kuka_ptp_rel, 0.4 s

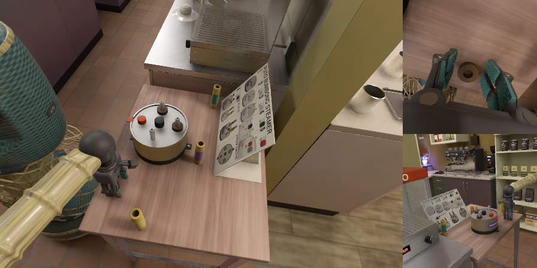R joints 119 68 66 139 99 84 73, 488 -260 27, 0 0 -100, -9 -100 0, 56. Torso joints 460. Camera 710 -580 756, 7 61 -79, 100 1 10

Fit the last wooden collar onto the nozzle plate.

PTP_REL {A1 -0.17, A2 -0.05, A3 -0.18, A4 -0.03, A5 -0.25, A6 -0.19, A7 0.01}
GRIP(32.9)
